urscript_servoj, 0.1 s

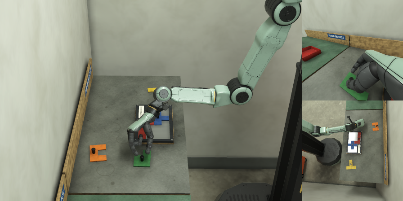R joints -7 14 84 37 -63 -1, 638 231 53, -13 58 -80, 97 22 0, 15, tips 19 32 148, 21 81 150, 8 52 90, -13 48 80. Torso joints 739. Camera 586 1726 1344, 1 -82 -57, -100 -1 0
servoj([-0.1173, 0.2370, 1.4694, 0.6487, -1.0961, -0.0098])
rq_move(222)
set_thumb([0.019, 0.032, 0.148])
set_index([0.021, 0.081, 0.150])
set_middle([0.008, 0.052, 0.090])
set_ring([-0.013, 0.048, 0.080])
set_torso([0.739])

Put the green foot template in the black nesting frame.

servoj([-0.1175, 0.2364, 1.4632, 0.6501, -1.0900, -0.0135])
set_thumb([0.020, 0.032, 0.148])
set_index([0.020, 0.080, 0.150])
